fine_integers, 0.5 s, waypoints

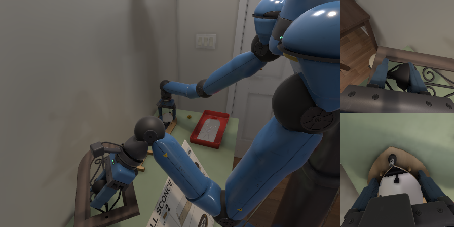R 560 -535 28, 0 -1 -100, -99 13 0, 89. L 520 309 316, 57 42 -71, 55 -83 -5, 39. Base. Camera 240 587 766, 22 -82 -53, -97 -23 -4
55977,-53534,2758,20651,-23589,27,8884,51956,30882,31614,-25752,-7426,-10444,3947,0,0,0

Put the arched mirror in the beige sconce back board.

55893,-53532,2689,20626,-23591,46,9400,51900,30886,31702,-25789,-7486,-10501,2964,3,3,1
